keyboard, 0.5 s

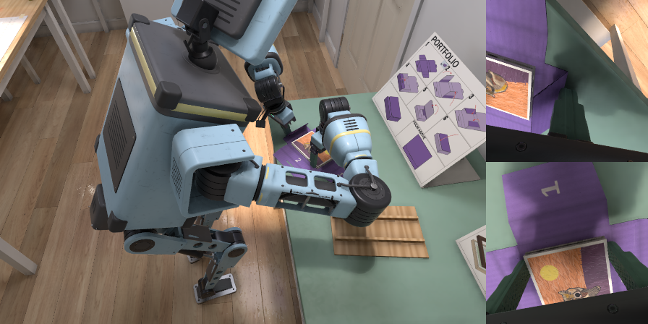R 220 901 732, 1 100 -1, -83 0 -56, 93. L 104 897 853, 33 95 3, -55 16 82, 0. Base. Camera 918, -5 78 62, 100 6 0

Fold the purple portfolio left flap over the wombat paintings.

R> x9 L> d10 r19 s15 i2 l2
